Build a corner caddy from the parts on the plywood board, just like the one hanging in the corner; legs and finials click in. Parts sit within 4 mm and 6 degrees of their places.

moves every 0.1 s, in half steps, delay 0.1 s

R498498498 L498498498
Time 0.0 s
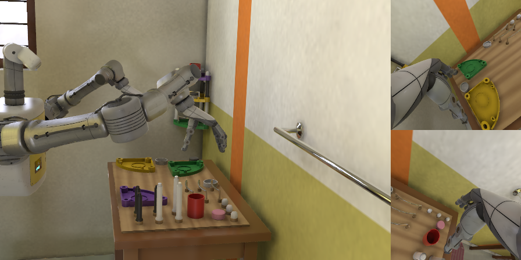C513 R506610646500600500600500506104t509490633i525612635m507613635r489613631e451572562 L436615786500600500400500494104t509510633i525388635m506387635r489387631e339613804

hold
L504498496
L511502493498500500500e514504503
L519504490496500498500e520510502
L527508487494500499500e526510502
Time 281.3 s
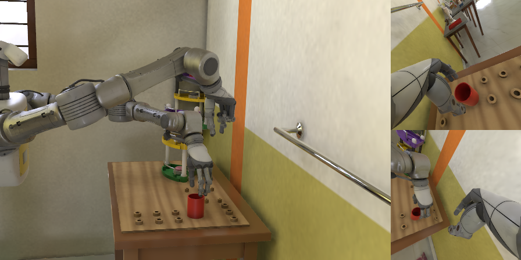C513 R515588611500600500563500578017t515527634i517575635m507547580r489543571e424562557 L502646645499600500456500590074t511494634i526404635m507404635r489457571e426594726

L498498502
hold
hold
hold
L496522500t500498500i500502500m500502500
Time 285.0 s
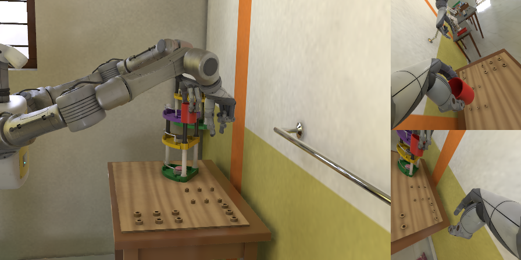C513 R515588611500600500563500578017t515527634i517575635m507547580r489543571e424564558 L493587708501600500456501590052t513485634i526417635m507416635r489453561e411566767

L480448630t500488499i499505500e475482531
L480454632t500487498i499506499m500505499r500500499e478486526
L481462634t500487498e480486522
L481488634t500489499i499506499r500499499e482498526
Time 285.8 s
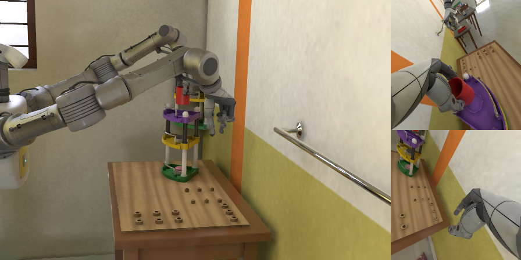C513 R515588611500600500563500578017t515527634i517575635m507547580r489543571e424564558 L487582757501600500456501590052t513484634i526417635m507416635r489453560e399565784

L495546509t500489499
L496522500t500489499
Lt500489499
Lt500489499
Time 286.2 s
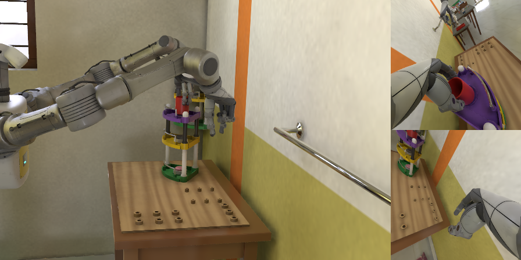C513 R515588611500600500563500578017t515527634i517575635m507547580r489543571e424564558 L486591759500600500456500590052t513484634i526417635m507416635r489453560e397571790

Lt500489499
Lt500489499
Lt500489499
Lt500489499
Lt500489499
Lt500489499
Lt501489499
Lt501489499
L496500498t501489499
Lt501489499
Lt501489499
hold
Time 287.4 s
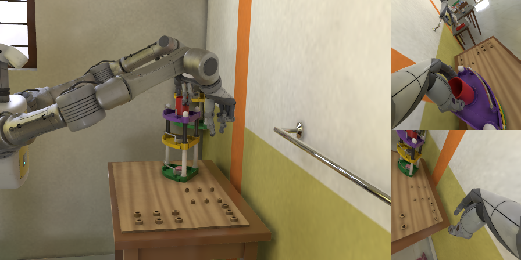C513 R515588611500600500563500578017t515527634i517575635m507547580r489543571e424564558 L486591759500600500456500590052t513484634i526417635m507416635r489453560e397571790

hold
L496498496
L493498495
L494502497502500498500
L494508499
L496512500500500500500
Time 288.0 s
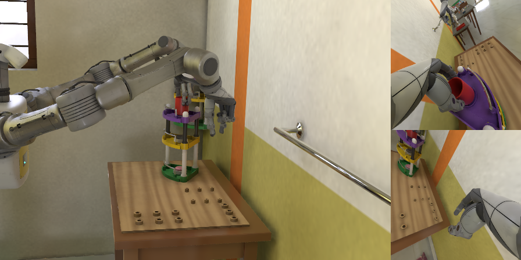C513 R515588611500600500563500578017t515527634i517575635m507547580r489543571e424564558 L486591758501600500456500590052t513484634i526417635m507416635r489453560e396571791

L498510500
L498508500
L496506500
L496502500
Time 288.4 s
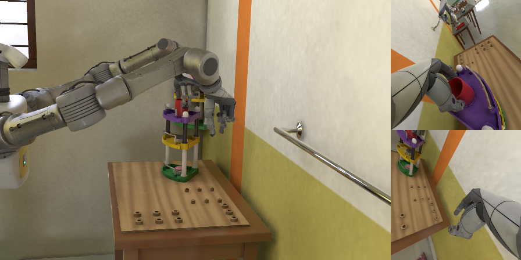C513 R515588611500600500563500578017t515527634i517575635m507547580r489543571e424564558 L486594758501600501456500590052t513484634i526417635m507416635r489453560e396572791

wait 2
Lt501492499i499504500m500504499
Lt500497500i500501500m500501500
Lt500501500i500499500m500499500
hold
Lt500501500i500499500m500499500
Lt500501500i500499500m500499500
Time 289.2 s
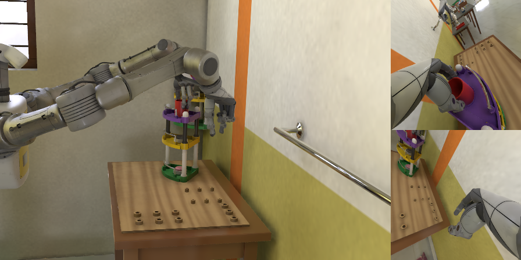C513 R515588611500600500563500578017t515527634i517575635m507547580r489543571e424564558 L486594758501600500456500590055t513486634i526415635m507415635r489453560e396573792

Lt500503500i500497500m500497500
Lt499504500i500496500m500496500
Lt500502500i500496500r500501503
Lm500498500r500503506
Lr500503507
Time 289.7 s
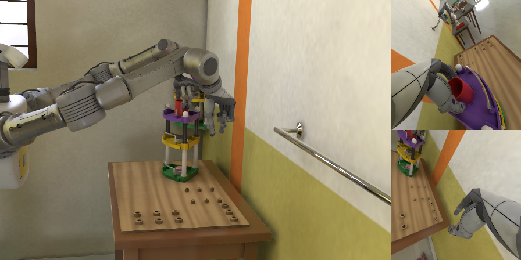C513 R515588611500600500563500578017t515527634i517575635m507547580r489543571e424564558 L486594758501600501456500590062t512489634i526411635m507411635r489454562e396573792

Lr500502507
L496496500
L496484500r500500503
L496466502
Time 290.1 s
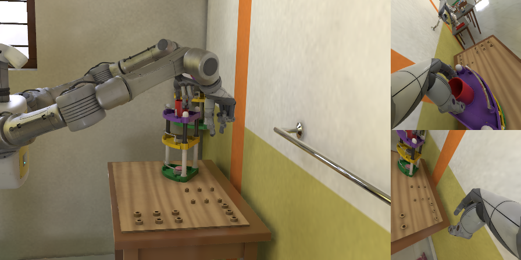C513 R515588611500600500563500578017t515527634i517575635m507547580r489543571e424564558 L486594758501600501456500590063t512489634i526410635m507410635r489457570e396573792

L487444515500492500500
L473432535500480500500
L450450571500462500500e438476546
L431484603500448500500e403490576
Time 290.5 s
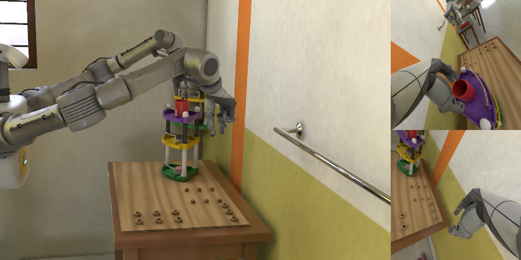C513 R515588611500600500563500578017t515527634i517575635m507547580r489543571e424564558 L483583763501600501447500585063t512489634i526410635m507410635r489457571e394568792

L421508620498438500500
L421522620498432500500
L424536614498432500500
L430548605500434500500
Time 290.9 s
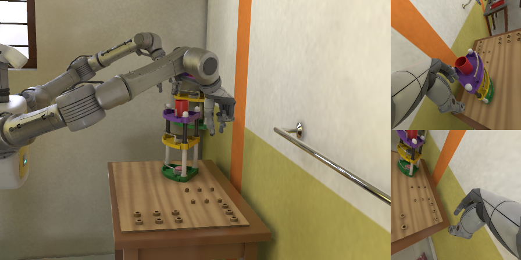C513 R515587612500600500563500578017t515527634i517575635m507547580r489543571e424564558 L467585787500600500415500553063t512489634i526410635m507410635r489457571e370567808

L444562584500446500500
L459572558500460500500
L479564532500474500500e459508512
L491544513500486500500
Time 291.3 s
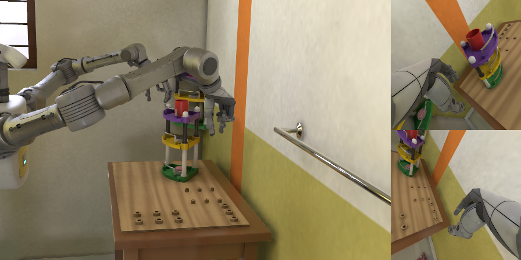C513 R515588611500600500563500578017t515527634i517575635m507547580r489543571e424564558 L457599803500600500402500520063t512489634i526410635m507410635r489457571e349571817

L496520500500494500500
hold
hold
hold
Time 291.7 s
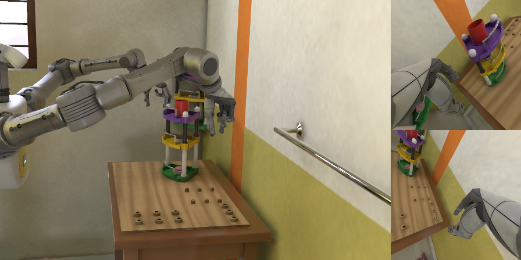C513 R515588611500600500563500578017t515527634i517575635m507547580r489543571e424564558 L456603804500600500401500515063t512489634i526410635m507410635r489457571e345571818

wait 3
L500496498
hold
hold
L498498498
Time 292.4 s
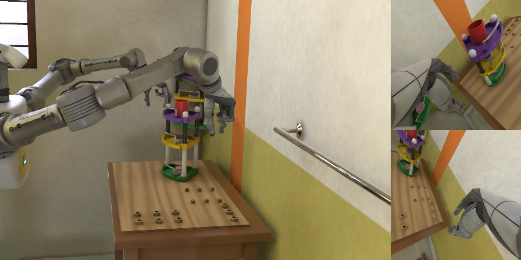C513 R515588611500600500563500578017t515527634i517575635m507547580r489543571e424564558 L457603804500600500401500515063t512489634i526410635m507410635r489457571e346571817

hold
hold
hold
hold
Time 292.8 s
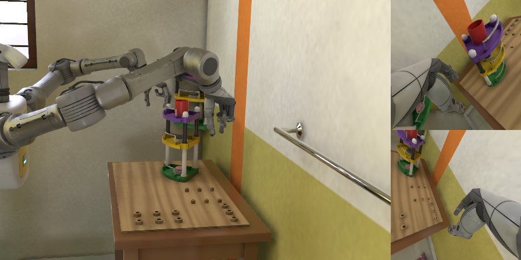C513 R515588611500600500563500578017t515527634i517575635m507547580r489543571e424564558 L457603804500600500401500515063t512489634i526410635m507410635r489457571e346571817

hold
hold
hold
hold
